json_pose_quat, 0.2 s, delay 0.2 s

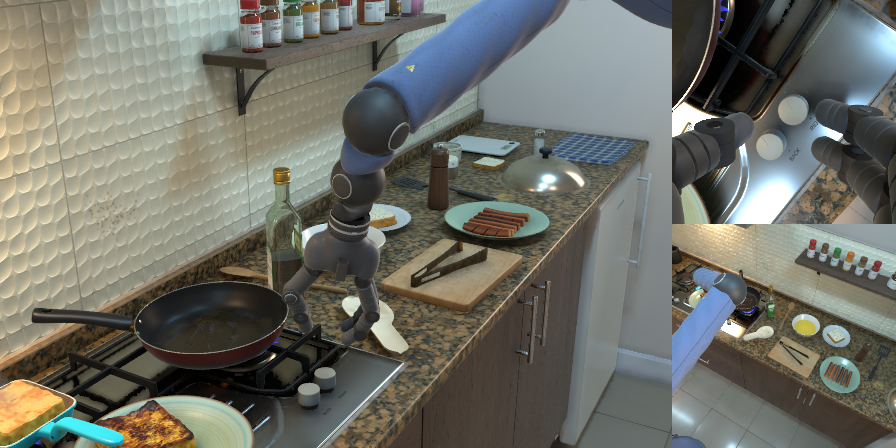R 920 -90 1025, 24 -11 -97, -91 -36 -18, 44, tips 0 -34 176, 15 32 179, -15 33 178. Base. Camera 491 946 1620, 35 -87 -36, -93 -37 -1
{"arm": {"position": [0.920, -0.090, 1.025], "rotation": [0.023, -0.815, 0.564, -0.130], "gripper": 0.044, "thumb": [0.000, -0.034, 0.176], "index": [0.015, 0.032, 0.179], "middle": [-0.015, 0.033, 0.178]}, "base": [0.000, 0.000, 0.000]}

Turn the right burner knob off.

{"arm": {"position": [0.925, -0.092, 1.012], "rotation": [0.018, -0.880, 0.454, -0.141], "middle": [-0.015, 0.033, 0.179]}}
